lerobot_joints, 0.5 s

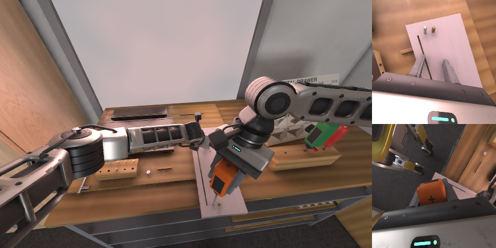R joints 85 53 -84 132 103 -79 -50, 276 -108 221, -19 28 -94, 78 62 3, 42. L joints 69 -2 -99 63 -135 51 -126, 544 -115 50, 51 -26 -82, -49 -87 -2, 44. Torso joints 480. Base. Camera 120 -7 541, 75 -8 -66, -10 -99 0
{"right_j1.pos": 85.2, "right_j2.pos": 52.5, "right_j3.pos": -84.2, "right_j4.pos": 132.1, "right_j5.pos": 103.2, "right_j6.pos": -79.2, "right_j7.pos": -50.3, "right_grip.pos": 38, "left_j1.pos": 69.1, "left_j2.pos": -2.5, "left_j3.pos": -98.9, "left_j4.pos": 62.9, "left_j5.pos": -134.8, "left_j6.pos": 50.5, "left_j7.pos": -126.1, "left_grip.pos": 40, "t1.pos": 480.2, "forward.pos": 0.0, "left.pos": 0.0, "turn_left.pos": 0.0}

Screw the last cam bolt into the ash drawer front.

{"right_j1.pos": 84.7, "right_j2.pos": 56.2, "right_j3.pos": -83.9, "right_j4.pos": 136.1, "right_j5.pos": 97.8, "right_j6.pos": -74.5, "right_j7.pos": -29.8, "right_grip.pos": 29, "left_j1.pos": 67.4, "left_j2.pos": -3.4, "left_j3.pos": -99.2, "left_j4.pos": 59.1, "left_j5.pos": -132.9, "left_j6.pos": 48.3, "left_j7.pos": -128.5, "left_grip.pos": 40, "t1.pos": 479.0, "forward.pos": 0.0, "left.pos": 0.1, "turn_left.pos": 0.0}
